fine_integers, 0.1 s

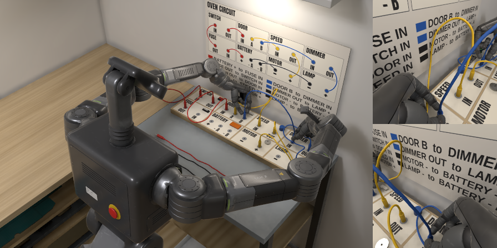R 664 -186 59, -22 52 -82, 94 34 -4, 1, tips 16 35 124, 16 58 125, 6 44 72, -10 39 63, -21 40 58. L 664 48 58, -30 -49 -82, -85 53 -1, 2, tips 16 -35 125, 16 -59 126, 6 -44 70, -10 -41 63, -21 -40 57. Base. Camera -477 -747 1186, 54 53 -65, 67 -74 -5
66368,-18638,5903,-14993,-21201,-4231,126,1608,3454,12438,1594,5787,12503,644,4373,7198,-988,3948,6267,-2148,3987,5774,66376,4813,5785,12482,-22553,4082,164,1605,-3452,12457,1580,-5864,12564,638,-4367,7047,-986,-4121,6274,-2137,-4005,5674,0,0,0

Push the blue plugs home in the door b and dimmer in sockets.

66230,-19690,7228,-15064,-21279,-4138,633,1458,3168,12444,1539,6222,12534,644,4364,7366,-996,3920,6526,-2121,3963,5905,66396,5836,7084,12621,-22631,3933,581,1469,-3176,12444,1536,-6086,12585,638,-4359,7323,-1007,-4132,6413,-2121,-4032,5828,7,0,-1
